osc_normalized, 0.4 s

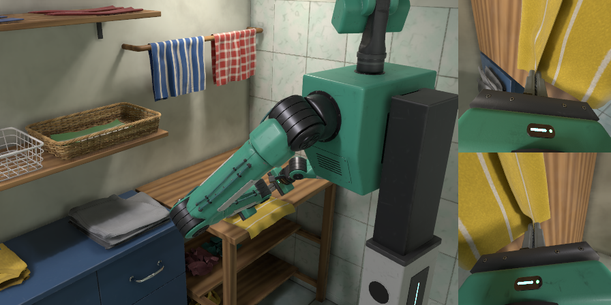R 575 -117 30, 69 13 -72, 71 12 70, 2. L 520 127 29, 68 12 -72, -71 -13 -69, 2. Base. Camera -667 1014 894, 74 -55 -38, -60 -80 0

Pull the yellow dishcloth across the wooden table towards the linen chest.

[-0.049, 0.011, -0.030, 0.010, -0.003, -0.009, 0.78, -0.063, 0.011, -0.035, 0.000, 0.000, 0.000, 0.69, 0.000, 0.000, 0.000]
